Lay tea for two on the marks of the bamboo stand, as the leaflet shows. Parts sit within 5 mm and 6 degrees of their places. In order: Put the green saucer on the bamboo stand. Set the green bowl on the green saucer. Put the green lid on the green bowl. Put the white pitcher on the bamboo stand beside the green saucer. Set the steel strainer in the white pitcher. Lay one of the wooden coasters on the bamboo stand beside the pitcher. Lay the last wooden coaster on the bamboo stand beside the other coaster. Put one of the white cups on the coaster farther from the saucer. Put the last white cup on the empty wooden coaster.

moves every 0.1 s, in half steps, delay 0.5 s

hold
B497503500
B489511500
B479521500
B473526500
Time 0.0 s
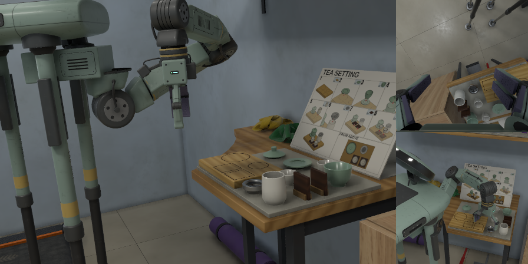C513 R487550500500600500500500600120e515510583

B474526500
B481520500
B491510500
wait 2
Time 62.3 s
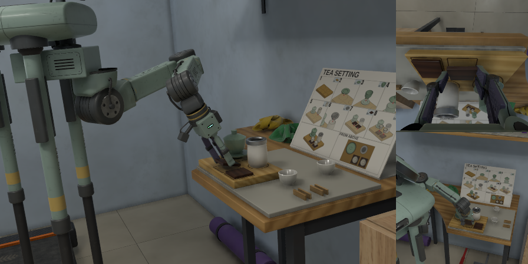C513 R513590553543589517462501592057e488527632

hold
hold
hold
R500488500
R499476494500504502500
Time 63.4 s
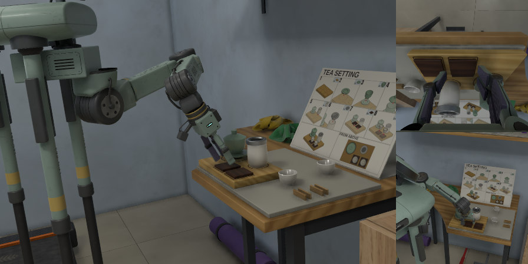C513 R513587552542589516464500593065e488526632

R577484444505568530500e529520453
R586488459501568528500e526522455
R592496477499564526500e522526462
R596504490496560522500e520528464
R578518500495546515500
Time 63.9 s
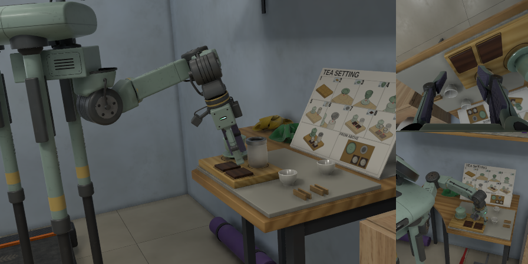C513 R523581531526596511510487599065e500525616

R557526506497530508500
R535528507498520504500
R517524504498510502500
R504514502498504500500
R502504502
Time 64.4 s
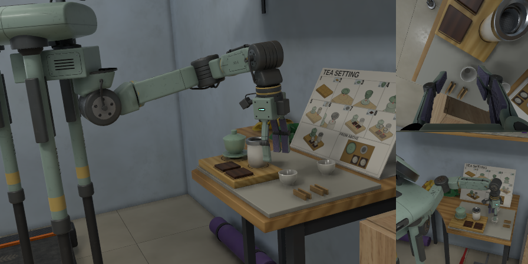C513 R546579522503600502565496576065e507531603

hold
hold
R500512500
R500524500
R500532498502500498500
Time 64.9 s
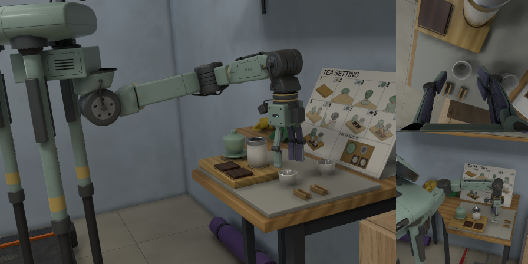C513 R553585523499600500575501567065e509537601

R500536498
R500528500500500500500
R500516502e498500504
R500506500e500496500
hold
hold
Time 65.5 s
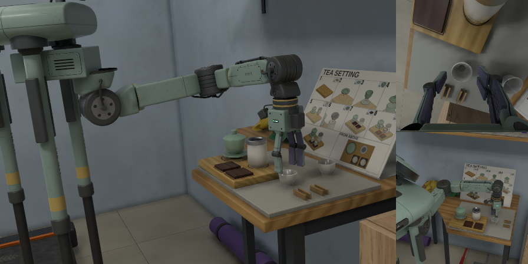C513 R553589523500600500574500567065e509539601

R500500500500500500478
hold
R500502500
hold
hold
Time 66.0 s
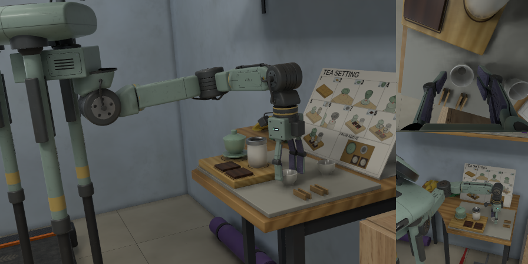C513 R553593523500600500574500567065e509540602

hold
hold
R500500500500500500494
hold
hold
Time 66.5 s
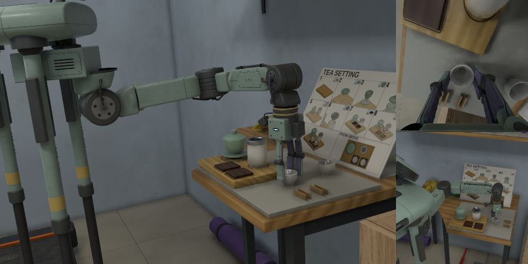C513 R553593523500600500574500567047e509541602

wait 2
R498488500
R494474499
R474458497
R449450495
R426454503e487474527
R409462513e482476538
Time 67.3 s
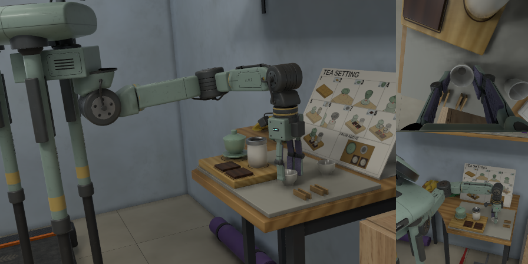C513 R553593523500600500574500567047e509540602

R405474534e473484555
R417486551e468494564
R433498557
R455510549
R475520531
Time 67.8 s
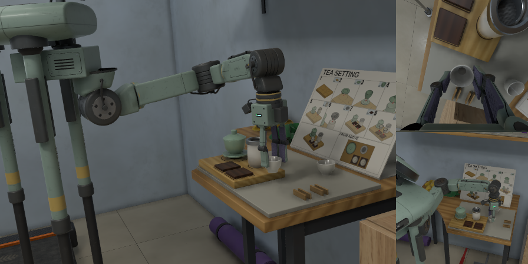C513 R540582523501600500574499567047e507536605

R489522515
R498514504500500502500
R500504502
hold
hold
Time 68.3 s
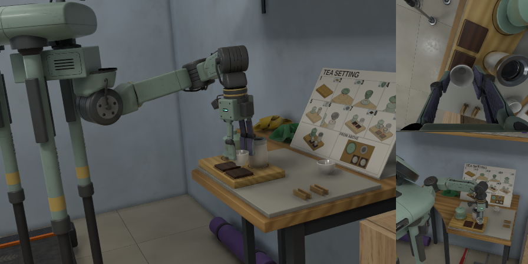C513 R522581535501600500574499567047e499535620

R502506500
R502512500
R502512500
R500510500
hold
R500502500500500500513
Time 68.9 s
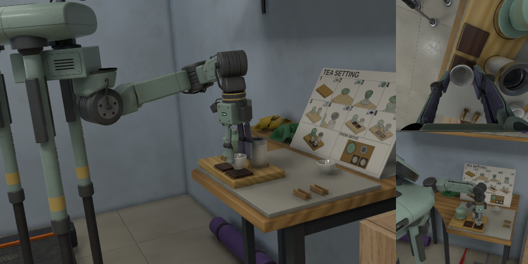C513 R522583536500600500574500567047e498537622

hold
hold
hold
hold
hold
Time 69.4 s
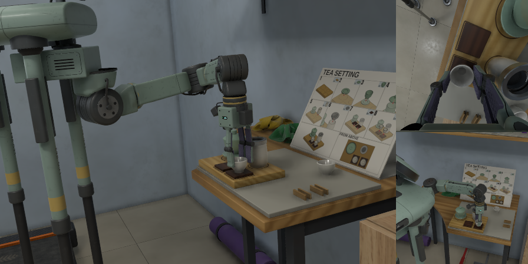C513 R522586536500600500574500567047e498538623

R500488500
R504474496
R518466478
R536468458e524474455
R558480440
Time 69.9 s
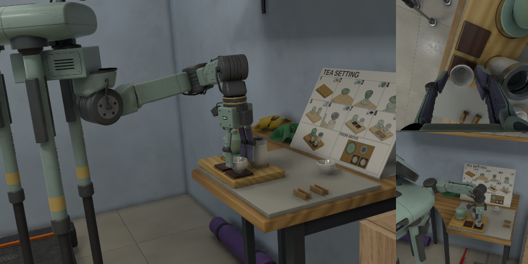C513 R522586536500600500574500567060e498538622

R576492432500500498503
R584504439
R593510450e527502429
R601514470e520502440
R606514491e515504450
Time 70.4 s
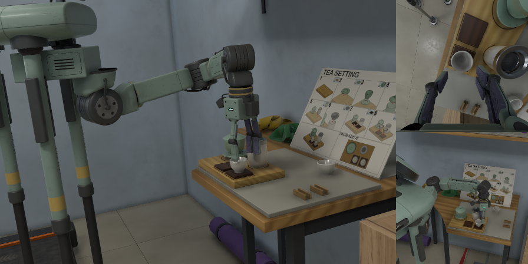C513 R530579528500600500574500567060e503533613

R604514518e509510469
R599516540e506508481
R590514557500500498503e501506494
R579512566e500508502
R563510564e499504506
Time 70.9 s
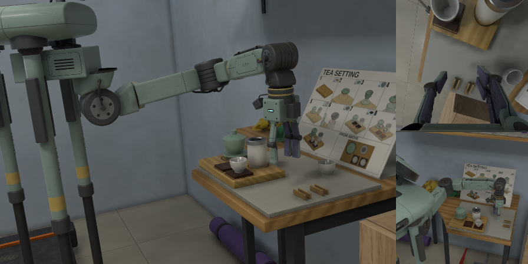C513 R555581517499600500574500567063e510534594

R548508555
R532506541
R521504528
R509502513
hold
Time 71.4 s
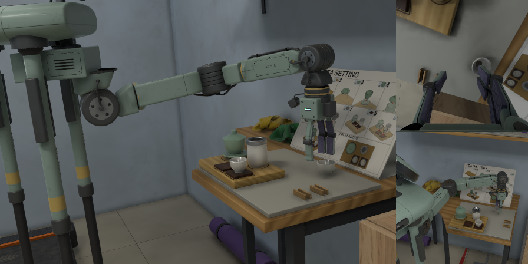C513 R576583530499600500574501567066e511536591

hold
R500512500
R502524500
R502534500
R500536500
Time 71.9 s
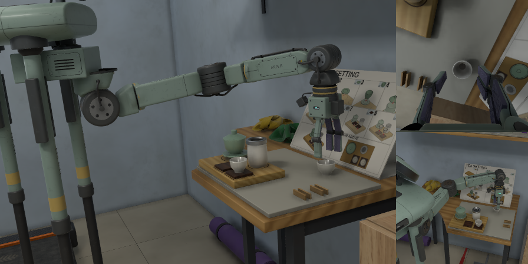C513 R582585537500600500574500567066e511536592

R498530502
R500518500
hold
hold
R500500500500500500477
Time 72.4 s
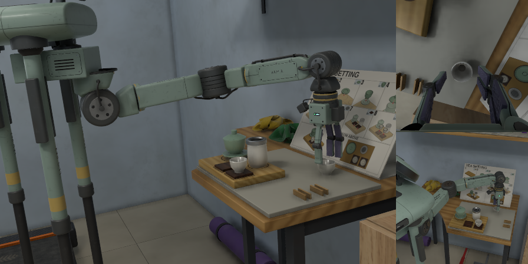C513 R582591537500600500574500567066e511540593

hold
hold
R500502500
hold
hold
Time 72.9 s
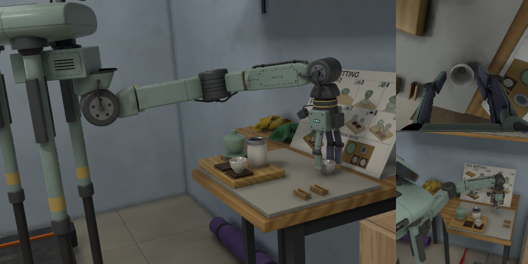C513 R582593537500600500574500567065e511541593

hold
R500502500500500500493
R500502500500500500504
hold
hold
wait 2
